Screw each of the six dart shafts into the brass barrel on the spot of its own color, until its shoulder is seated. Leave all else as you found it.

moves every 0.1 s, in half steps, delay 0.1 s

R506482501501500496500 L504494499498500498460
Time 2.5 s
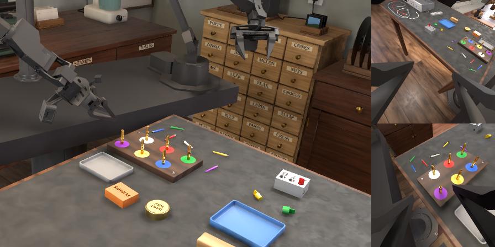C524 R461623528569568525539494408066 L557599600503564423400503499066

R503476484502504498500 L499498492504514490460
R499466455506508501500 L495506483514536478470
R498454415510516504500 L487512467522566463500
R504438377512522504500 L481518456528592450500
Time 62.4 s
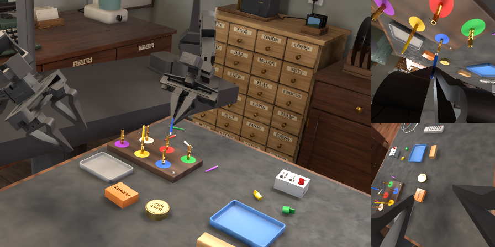C524 R459597443563577501481517403066 L498617512464561429591508460004

L507484483491504492500
hold
hold
hold
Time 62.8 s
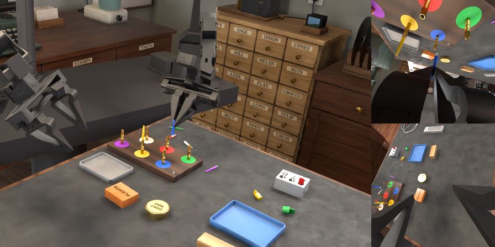C524 R459597443563577501481517403066 L499617510464561429590501456004

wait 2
L490488472494498501500
L479492456493498503500
L472496449
L473498455
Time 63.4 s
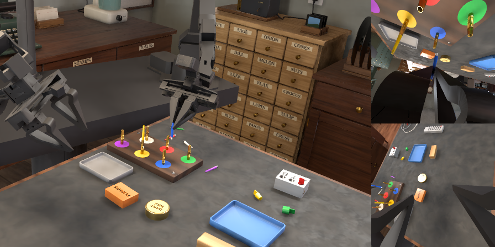C524 R459597443563577501481517403066 L497618507464560428590502457004

L484504473
L494508487498498502500
L499502494
hold
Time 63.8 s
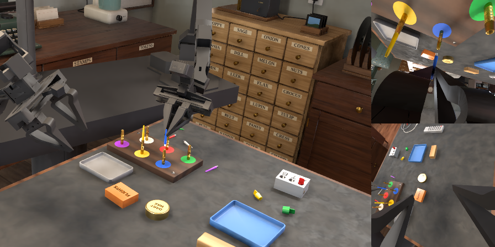C524 R459597443563577501481517403066 L494621504464560428590502456004

hold
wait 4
L499496496
L499502496
L498508500500500500500
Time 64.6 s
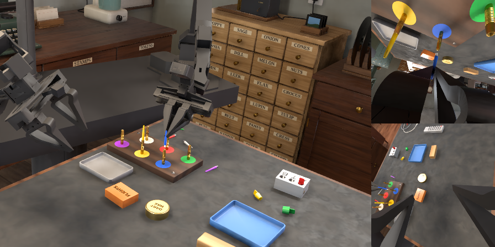C524 R459597443563577501481517403066 L494621504464559428590503457004

L498512502
L497508504
L498504502
hold
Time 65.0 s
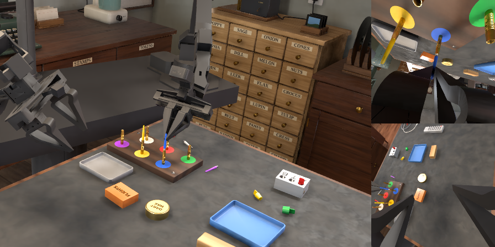C524 R459597443563577501481517403066 L494623504464560428590502457004

hold
L498504502502500500500
L497506504
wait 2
L498504502502512498500
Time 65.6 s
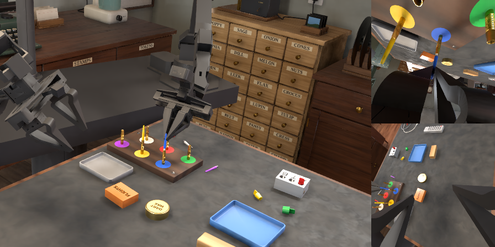C524 R459597443563577501481517403066 L494623504464559428590503457004

L498502502500524500500
L498504502500536500500
L498504502500542500500
L500504502500546498500
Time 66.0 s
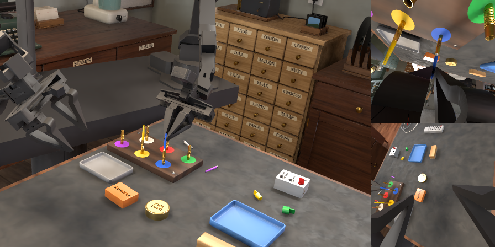C524 R459597443563577501481517403066 L494624504455559433584503446004

L500502502500548498500
L500502502500552498500
L500500500500556498500
L500496500498566500500
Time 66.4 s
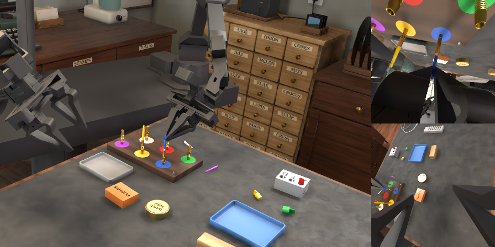C524 R459597443563577501481517403066 L495624504439560447567503426004

L500490498496574499500
L500490498496582499500
L500486498494584497500
L497478495492584499500
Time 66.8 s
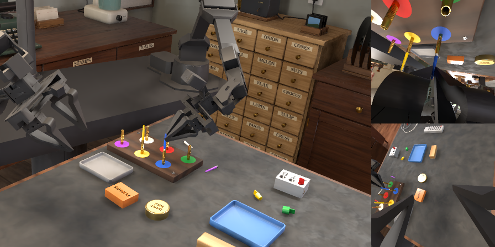C524 R459597443563577501481517403066 L495625505423559476533504406004

L495470495490580498500
L494468497490560498500
hold
hold
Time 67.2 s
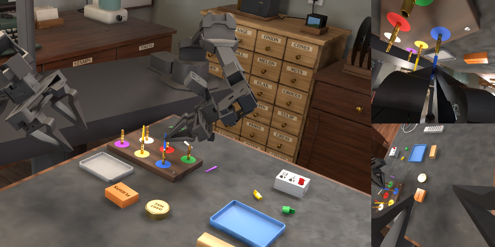C524 R459597443563577501481517403066 L496625505420560507494503400004

hold
L491468494493504503516
hold
hold
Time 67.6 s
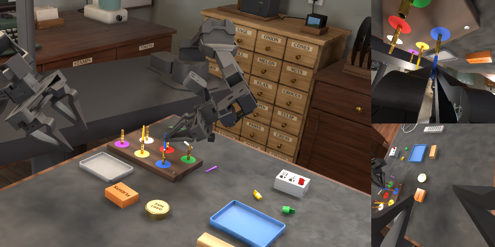C524 R459597443563577501481517403066 L495624505421560509490502401019

hold
L497480495495492493500
L497478493496474475500
L499470494495458455500
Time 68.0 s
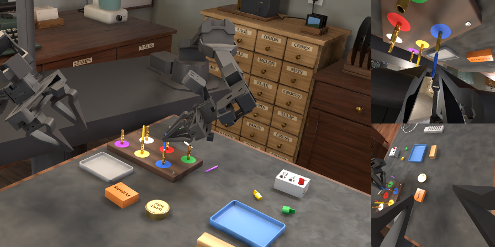C524 R459597443563577501481517403066 L495625505421561509492504400020

L497448491489448442500
L495448493494438434500
L497458493503420430500
L499470492513402431500
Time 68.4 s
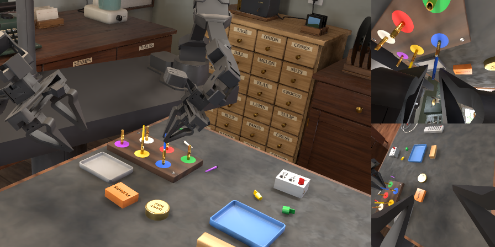C524 R459597443563577501481517403066 L495625505445583490524504403020

L502482490521392434500
L504486490525386445500
L508480491527384456500
L506478491525380470500
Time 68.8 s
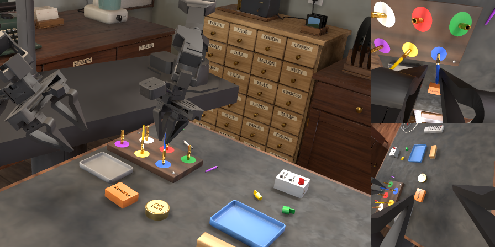C524 R459597443563577501481517403066 L495626505486598484580501439020

L507482495523378481500
L507482497518374491500
L507480497511370498500
L505474495502368502500
